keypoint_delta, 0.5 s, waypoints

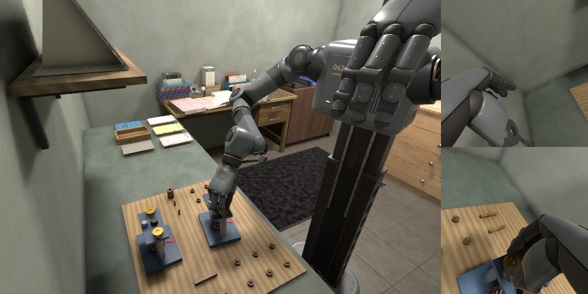R 20 529 567, 1 100 -2, -56 -1 -83, 19, tips 16 30 123, 25 65 125, 6 66 124, -13 40 59. L 191 89 295, 0 100 0, 76 -1 65, 96, tips 17 13 122, 29 -106 123, 6 -107 125, -18 -107 121. Base. Camera 674, 1 48 88, 100 -1 0

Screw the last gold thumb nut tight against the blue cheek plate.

R503499504497500482499501522t506538482i498478491m500478490r500501498 L500499501500501500500501500
